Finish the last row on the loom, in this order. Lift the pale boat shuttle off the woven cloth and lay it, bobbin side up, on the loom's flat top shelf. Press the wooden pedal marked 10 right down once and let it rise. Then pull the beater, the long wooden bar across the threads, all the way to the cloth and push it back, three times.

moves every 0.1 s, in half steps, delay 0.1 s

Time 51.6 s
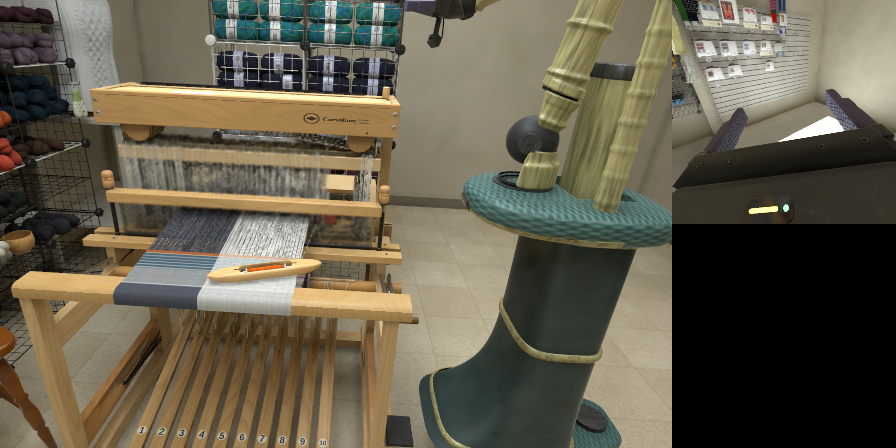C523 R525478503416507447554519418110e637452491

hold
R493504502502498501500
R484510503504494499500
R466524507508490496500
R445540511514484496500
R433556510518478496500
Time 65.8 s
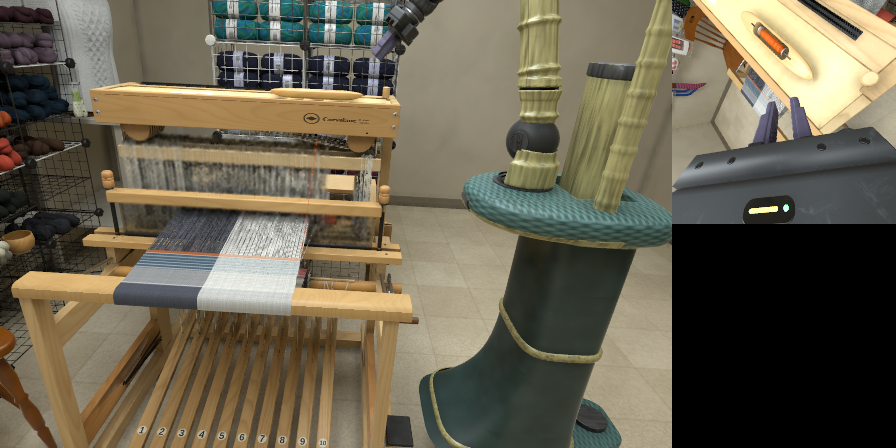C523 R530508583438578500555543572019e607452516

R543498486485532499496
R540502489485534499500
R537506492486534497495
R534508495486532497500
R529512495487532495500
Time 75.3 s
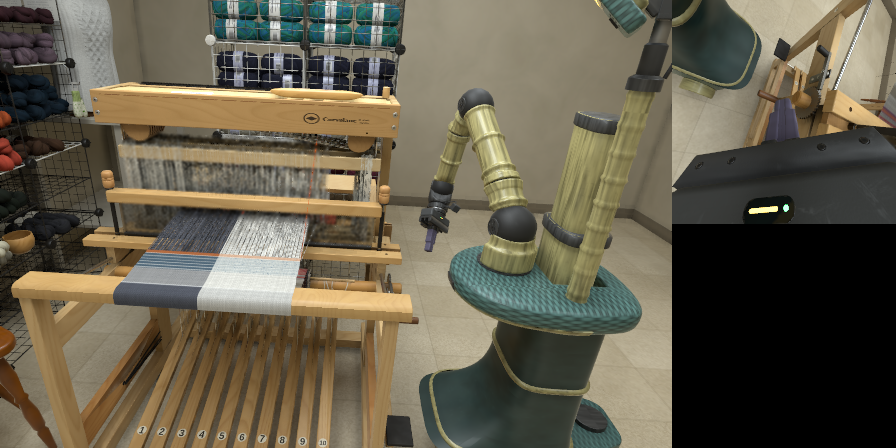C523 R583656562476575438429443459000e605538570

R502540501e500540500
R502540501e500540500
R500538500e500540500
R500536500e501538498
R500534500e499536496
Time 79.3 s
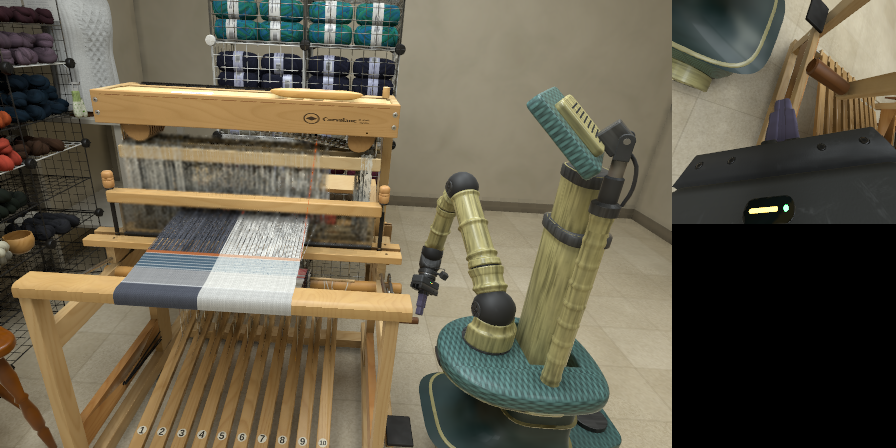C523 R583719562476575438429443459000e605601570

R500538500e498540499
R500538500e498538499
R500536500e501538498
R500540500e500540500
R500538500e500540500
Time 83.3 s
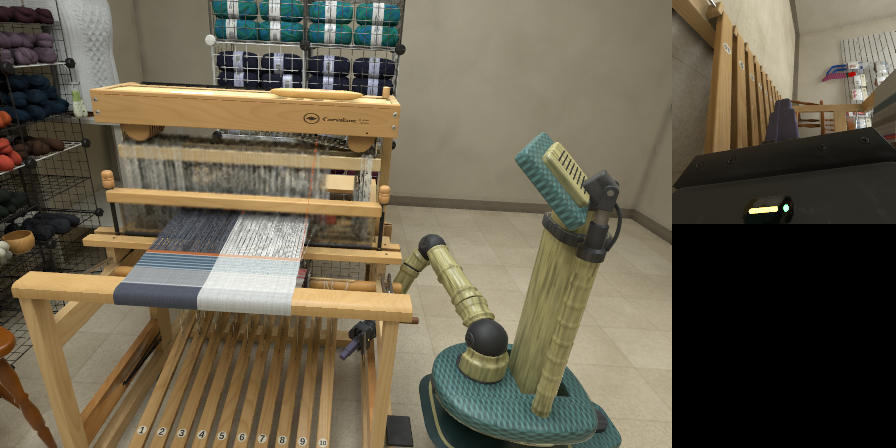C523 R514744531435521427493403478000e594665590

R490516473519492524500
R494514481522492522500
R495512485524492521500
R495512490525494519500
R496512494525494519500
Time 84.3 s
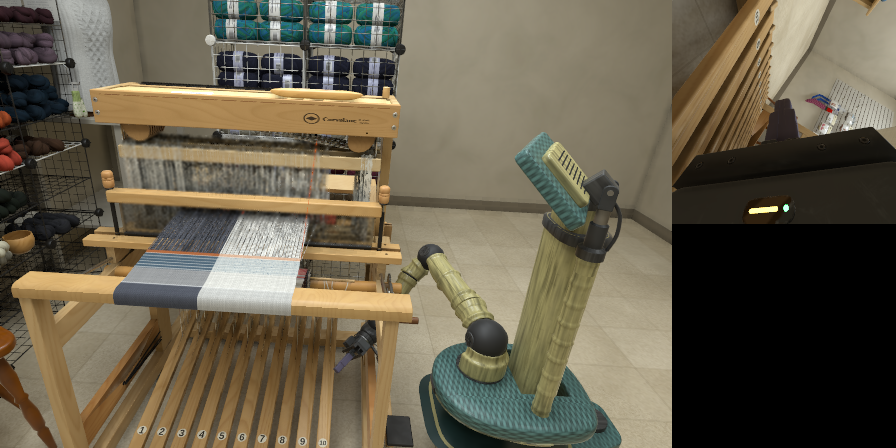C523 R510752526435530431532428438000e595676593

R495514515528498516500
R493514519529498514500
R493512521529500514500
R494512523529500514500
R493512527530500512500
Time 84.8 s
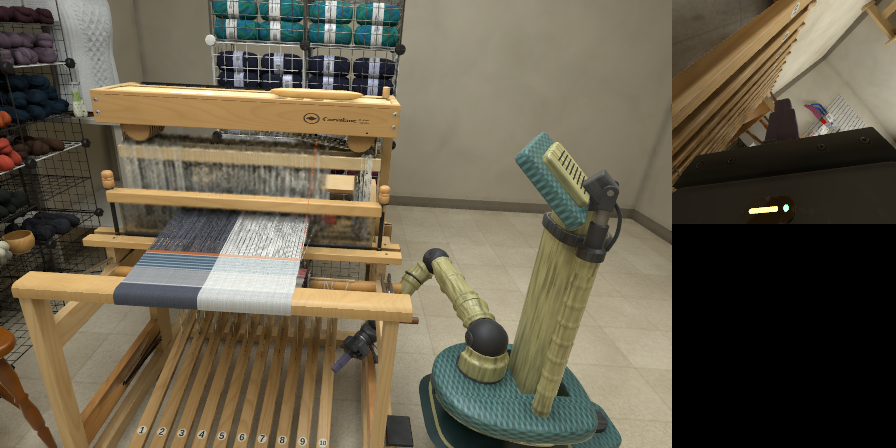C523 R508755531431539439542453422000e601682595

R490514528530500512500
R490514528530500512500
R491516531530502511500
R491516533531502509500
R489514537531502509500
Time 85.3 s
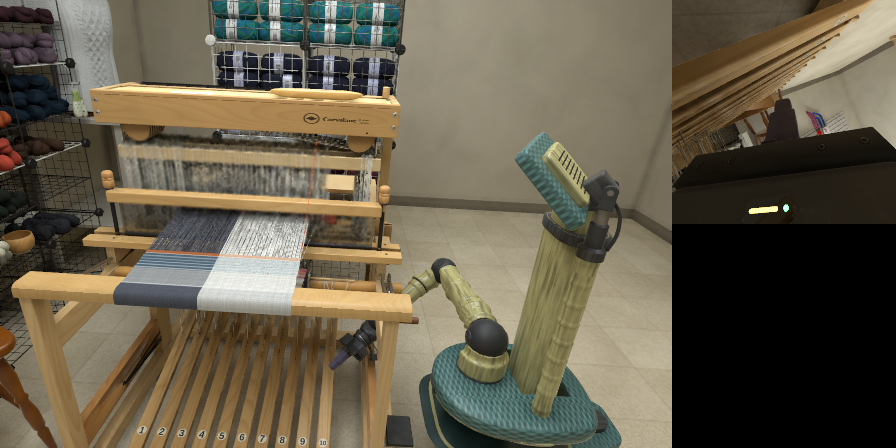C523 R506760539426547452545482412000e610693597

R489514538531504509500
R489514538531506509500
R491512539531506509500
R492508542532506507500
R495506545532506507500
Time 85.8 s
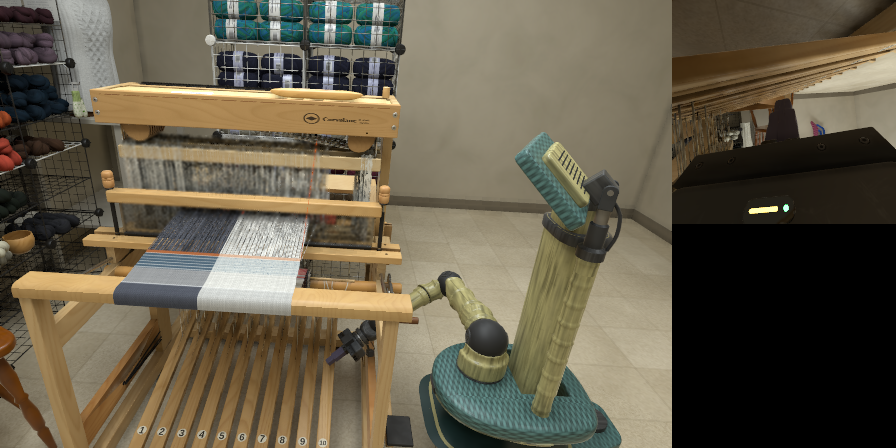C523 R503763550420553470541512410000e618706596

R496504547530508504500
R499500551530510504500
R503498552530508504500
R507494553529508502500
R508492549527510501500
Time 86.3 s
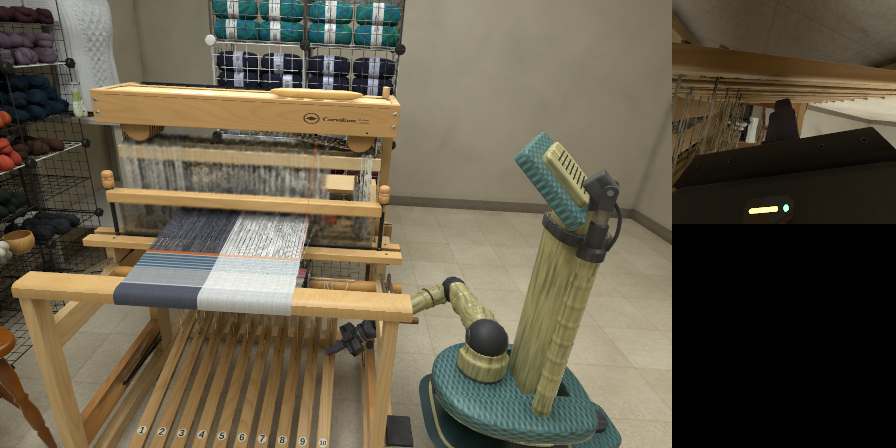C523 R503764564417555492534539415000e622712595

R509494535521508501500
R505496521513504500500
R502496511
hold
R500500500500502500500
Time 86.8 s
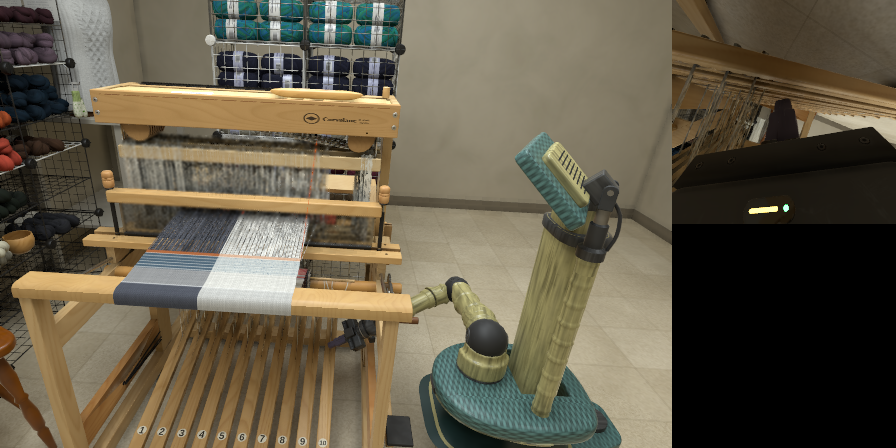C523 R505762570417556504530551419000e625712595

hold
R500500500
hold
hold
R500500500
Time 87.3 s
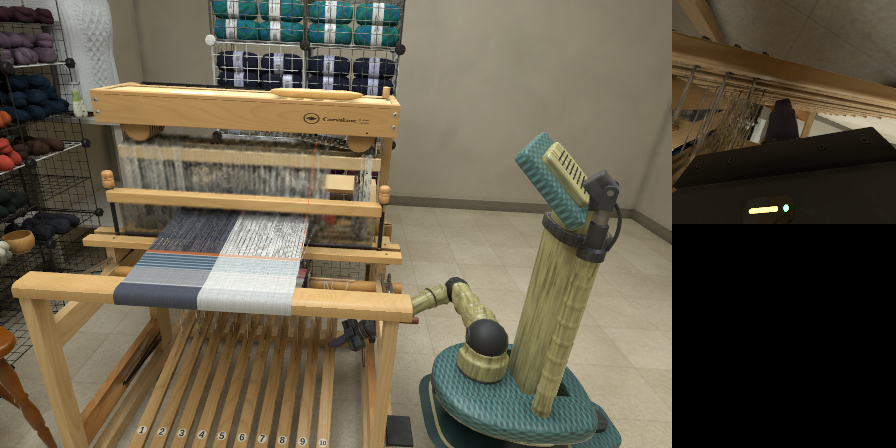C523 R505762571417556504530551419000e625712595

R500502500
hold
hold
hold
hold
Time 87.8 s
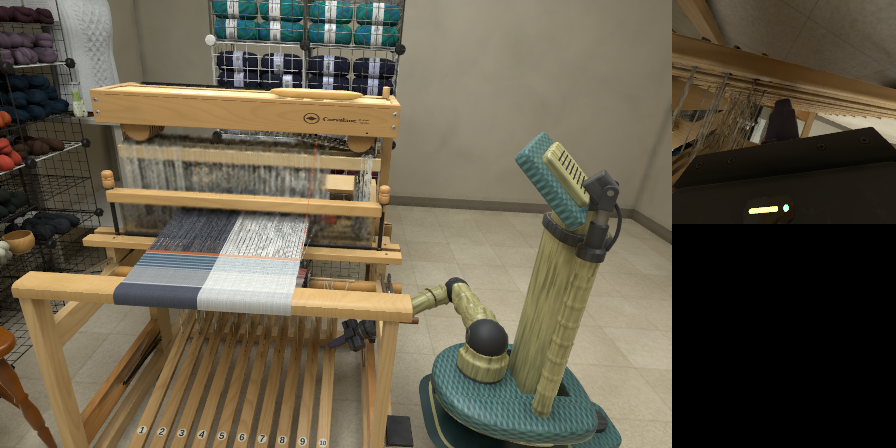C523 R505763571417556504530551419000e625713595

hold
hold
hold
hold
hold
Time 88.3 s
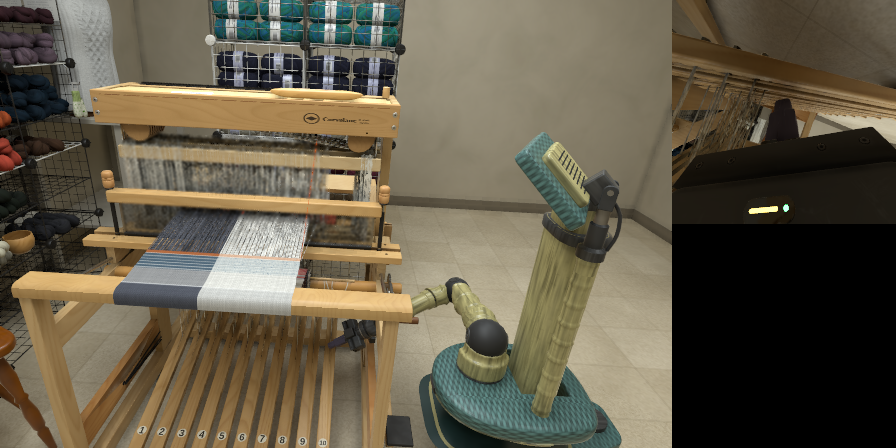C523 R505763571417556504530551419000e625713595

hold
hold
hold
R498516506508504490500
R497534509518510479500
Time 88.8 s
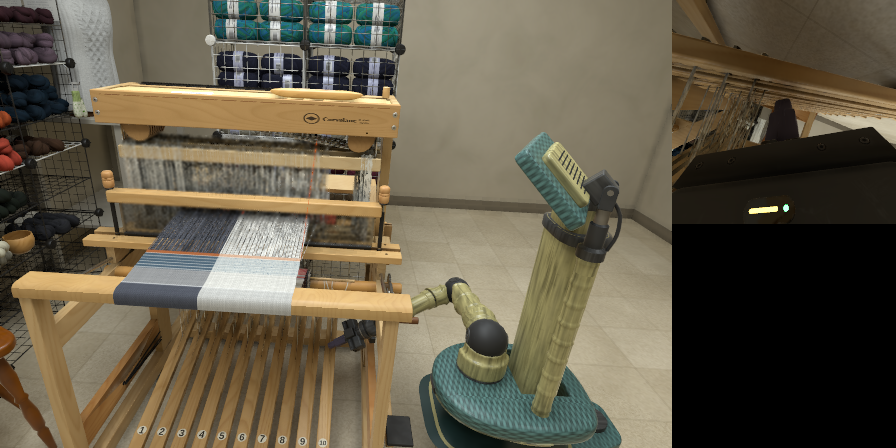C523 R505763571418556505530551419000e625713595

R497544509521514476500
R497546508519514477500
R499560510517516476500
R498578512517518474500
R500600513516518472500e430544482
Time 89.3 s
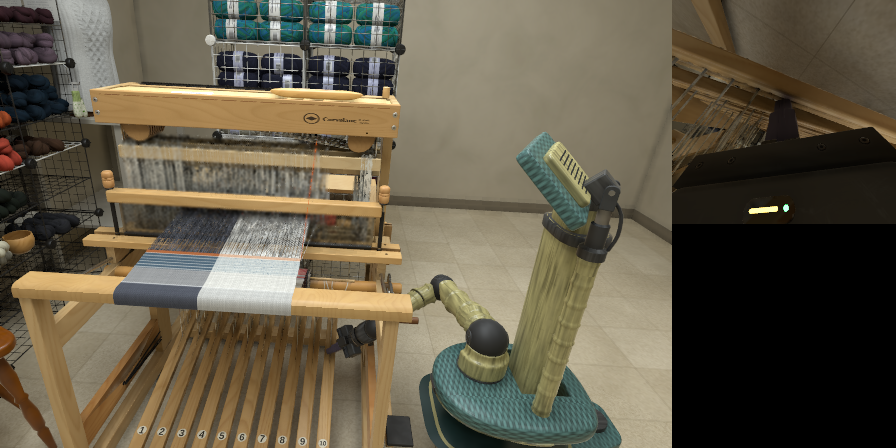C523 R504772573432569527531559426000e611710595

R499622515514516471500
R500626513511514470500
R499608508507512473500
R501554503497504490500
R501498498485494512500e541504510
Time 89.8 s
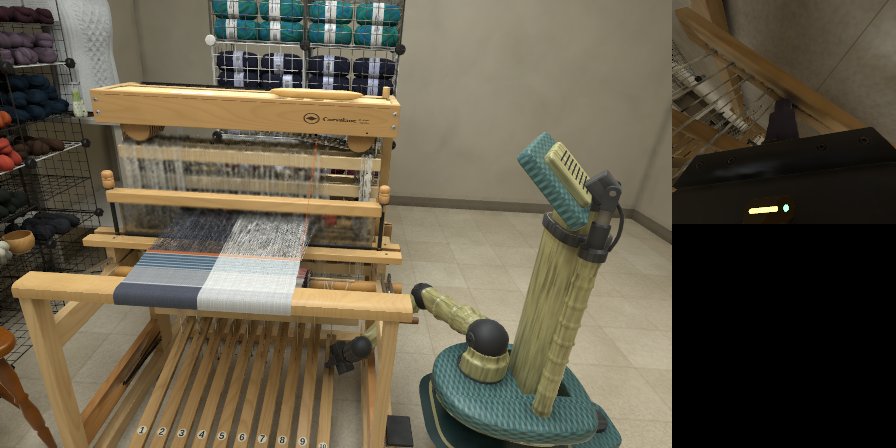C523 R504790575452575545534563431000e593717590

R501456492478486520500
R502442488476484519500e570478518
R501450490476484519500
R501468492476484519500
R500472494479484518500
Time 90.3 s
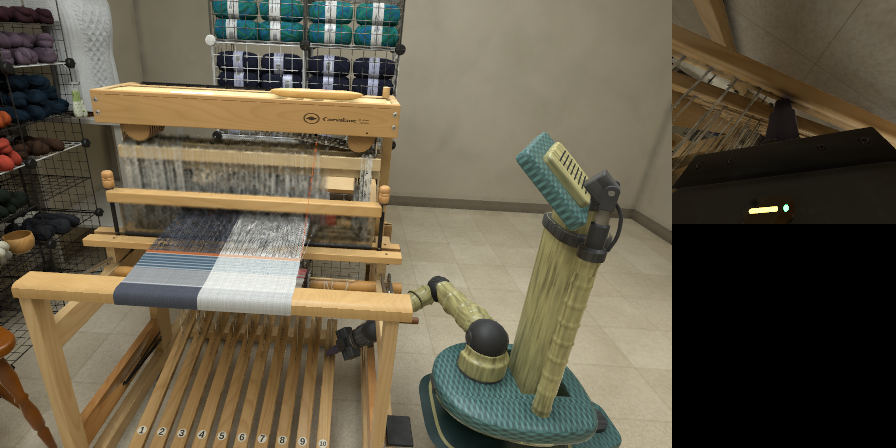C523 R504772573432568526531559425000e608712595

R500470494479486518500
R503472492478488520500
R503468491479488522500
R503474492488492515500
R501490498
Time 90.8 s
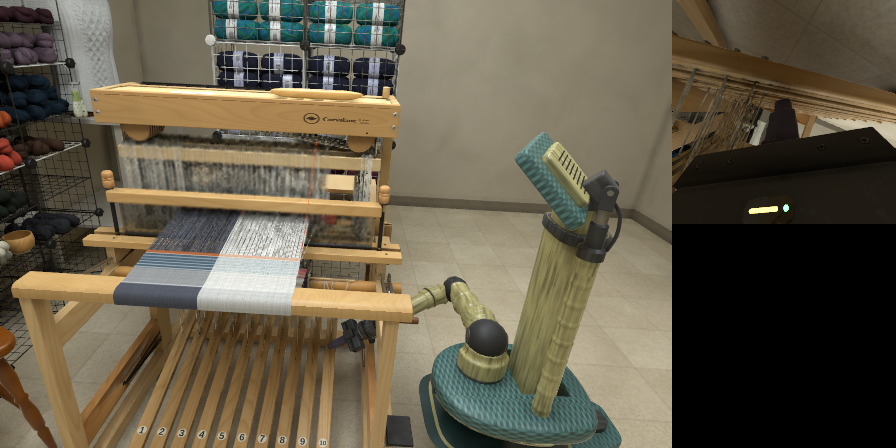C523 R505763571417556505530551419000e624712595

hold
hold
hold
hold
hold
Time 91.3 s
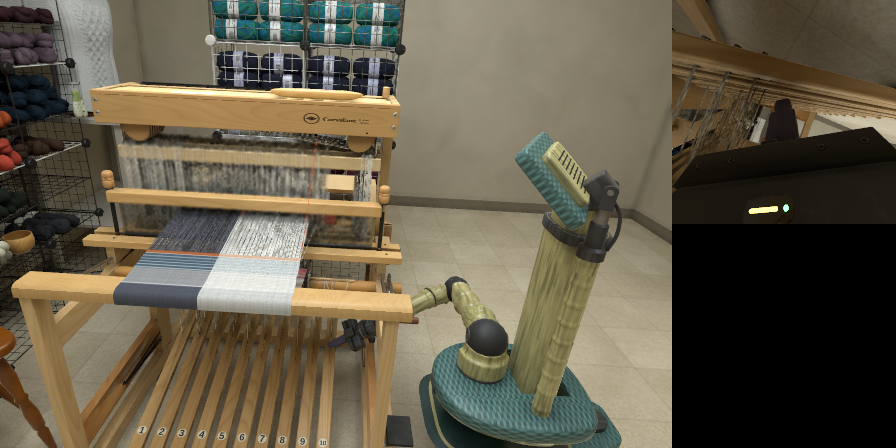C523 R505762571417556504530551419000e625712595

hold
hold
hold
hold
hold
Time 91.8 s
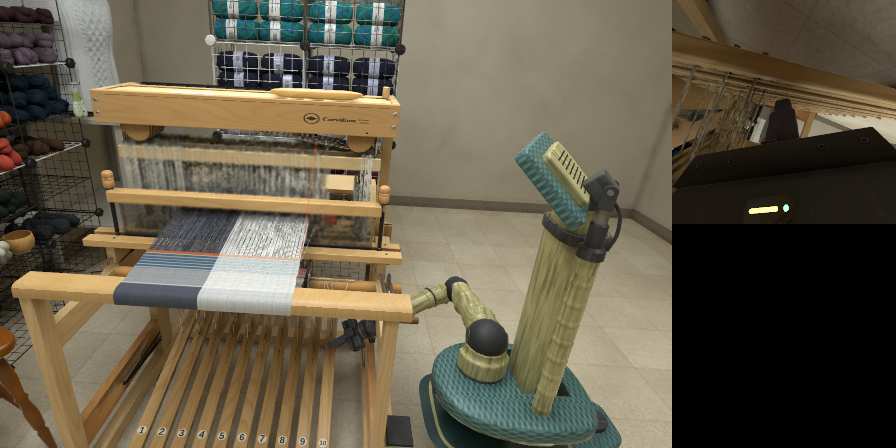C523 R505762571417556504530551419000e625712595

hold
hold
hold
hold
hold
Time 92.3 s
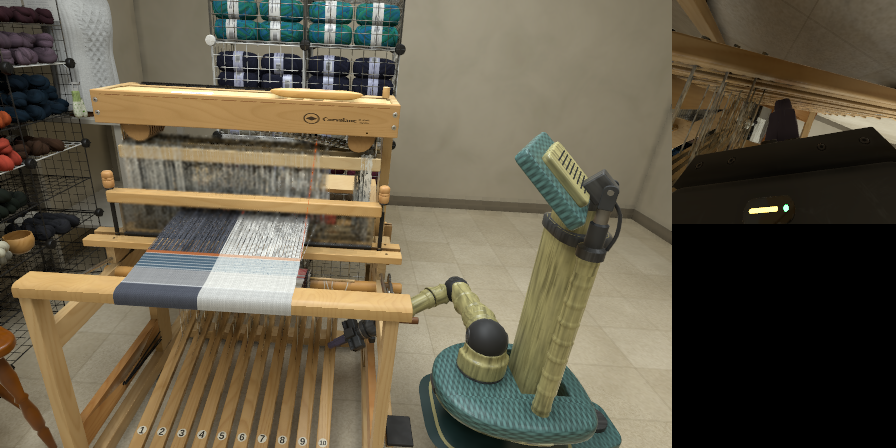C523 R505762571417556504530551419000e625712595

hold
hold
hold
hold
hold
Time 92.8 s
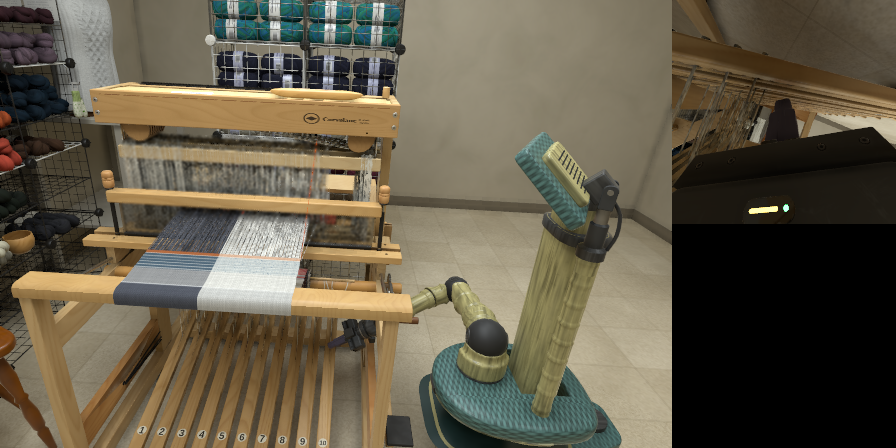C523 R505762571417556504530551419000e625712595

hold
hold
hold
hold
hold
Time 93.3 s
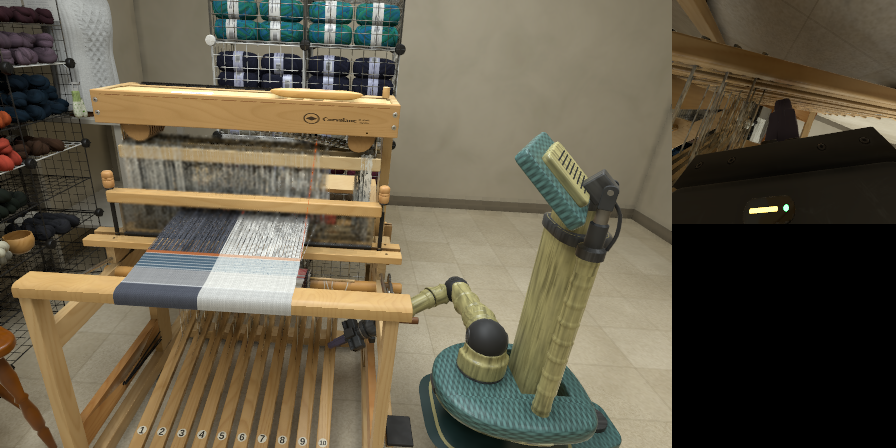C523 R505762571417556504530551419000e625712595

hold
hold
hold
hold
hold
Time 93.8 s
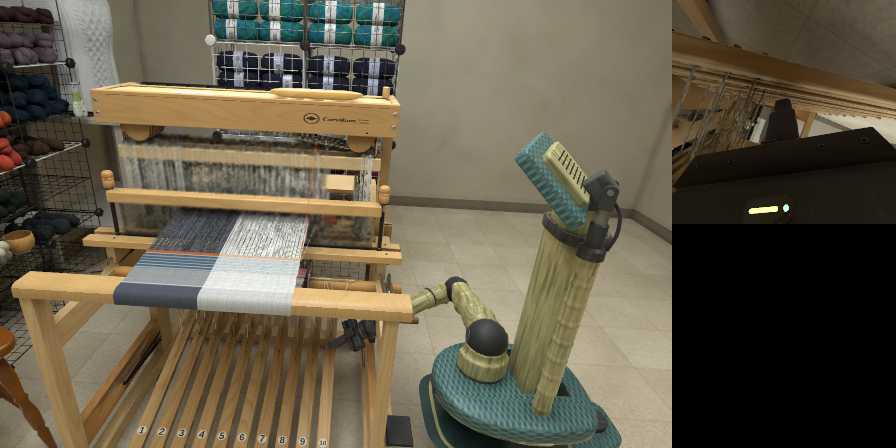C523 R505762571417556504530551419000e625712595

hold
hold
hold
R499502491496498501500
R498502482489496500500
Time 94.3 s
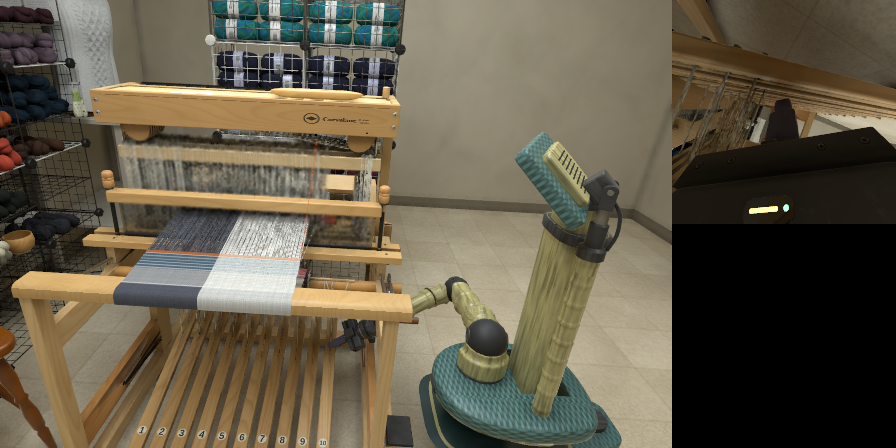C523 R505762570417556504530550419000e625712595

R494502468481494500500
R492502455475492500500
R491500446473490499500
R491496446470490500500
R493494447468492499500
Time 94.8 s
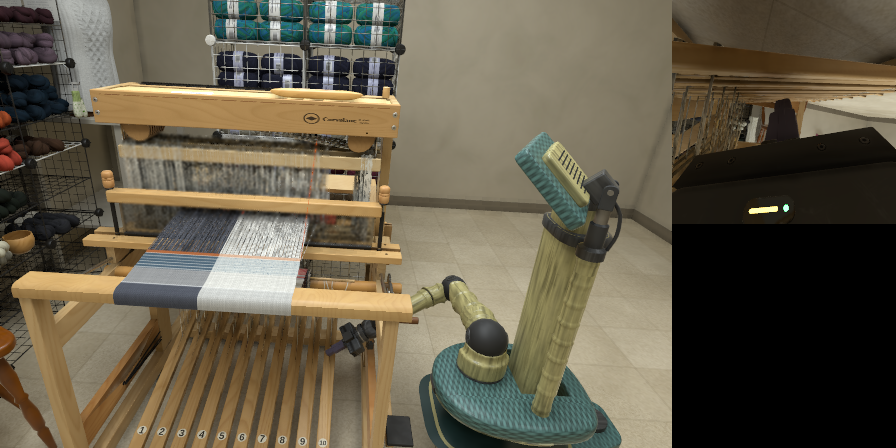C523 R503763559417555486536533413000e622711595

R497492448466492499500
R498488451466492499500
R499484455466494499500
R500482458466496499500
R501482460469496498500
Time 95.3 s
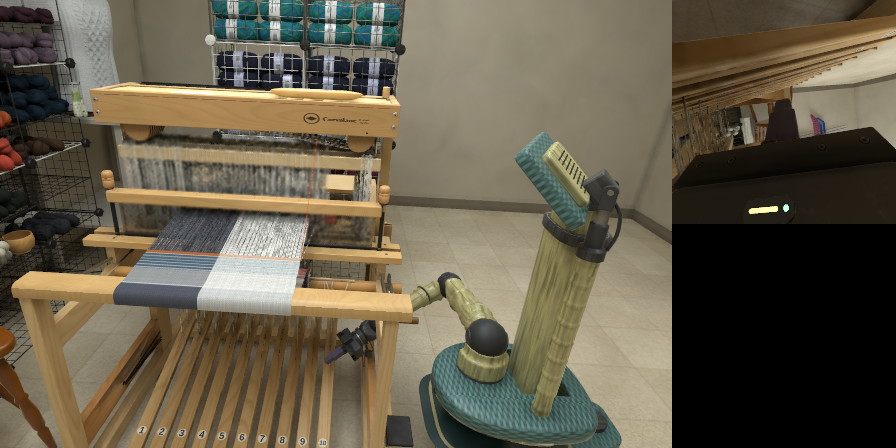C523 R502760546419547465542504409000e618708596

R502482463468496495500
R502482463468496495500
R502482465468498495500
R503484467467498493500
R502484471467498491500
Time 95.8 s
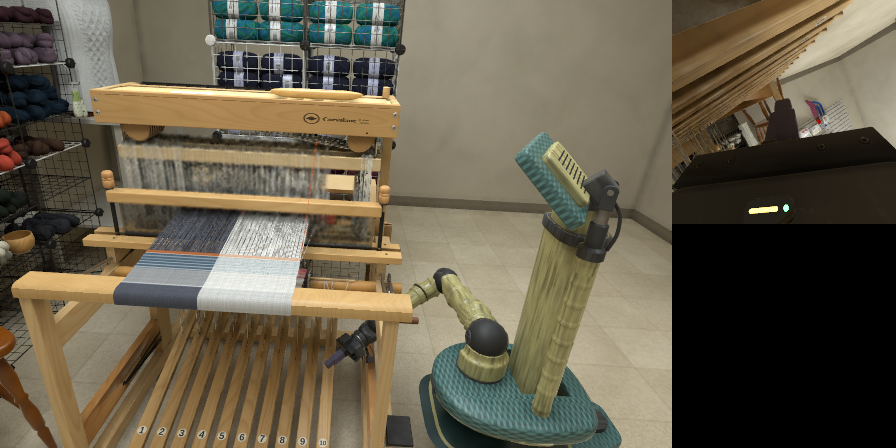C523 R502755535422537450543474414000e613703596

R501486473470500489500
R502486475470500488500e473468499
R502484477469500487500e469464498
R502484482470502488500e473470497
R502486482470502488500
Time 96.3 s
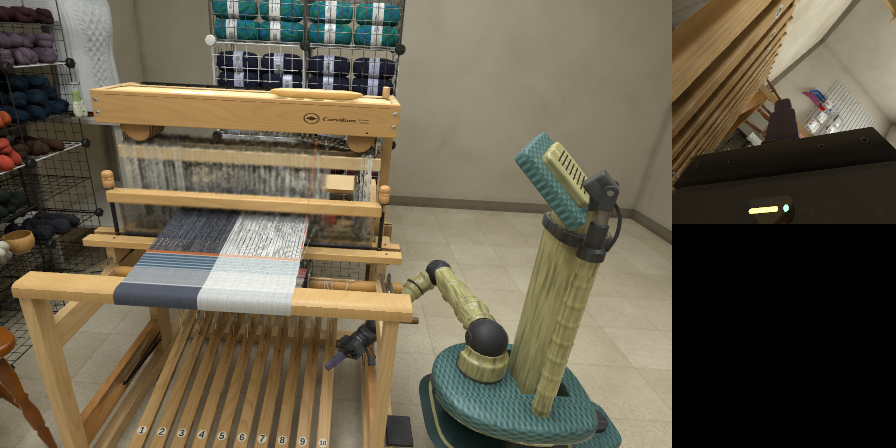C523 R502751528425528440539445426000e606694596

R503484484469502487500
R505484487471502486500
R506484489472500484500
R505484491472500484500
R506482494471502486500
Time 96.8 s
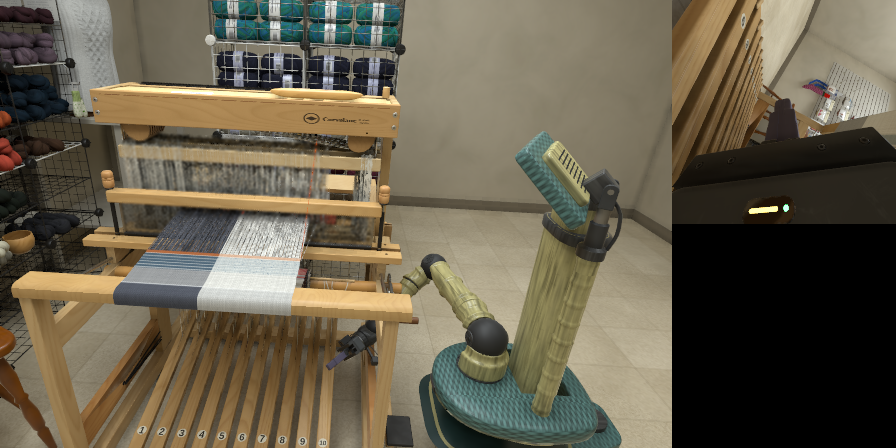C523 R504747525428520434529422445000e600688595

R508484496472502484500
R509484499472500484500
R510484501472500484500
R511484504472502482500
R514484507472502482500
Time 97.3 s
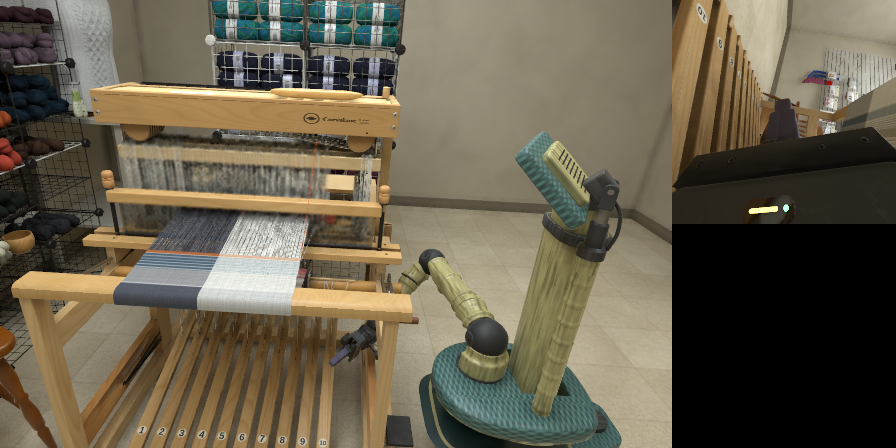C523 R506742524429512430515406468000e597682594

R516482514472500482500
R519480519472498482500
R526478528474498483500
R537478540477498481500
R551476554481496481500
